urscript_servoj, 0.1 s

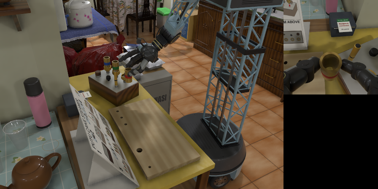R joints -56 76 -30 131 11 -60 136, 626 154 1016, 78 5 -63, 6 -100 -1, 31, tips 0 -29 176, 30 98 175, 0 26 178, -30 95 176. Torso joints 849. Camera 828 1239 1595, -20 -81 -55, -97 24 -1
servoj([-0.9775, 1.3350, -0.5294, 2.2786, 0.1940, -1.0454, 2.3715])
rq_move(203)
set_thumb([0.000, -0.029, 0.176])
set_index([0.030, 0.098, 0.175])
set_middle([0.000, 0.026, 0.178])
set_ring([-0.030, 0.095, 0.176])
set_torso([0.849])

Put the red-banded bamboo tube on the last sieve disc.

servoj([-0.9207, 1.3255, -0.5497, 2.3220, 0.1933, -1.0613, 2.3933])
rq_move(228)
set_thumb([0.000, -0.020, 0.174])
set_index([0.030, 0.097, 0.176])
set_middle([0.000, 0.014, 0.175])
set_ring([-0.030, 0.094, 0.176])
set_torso([0.848])
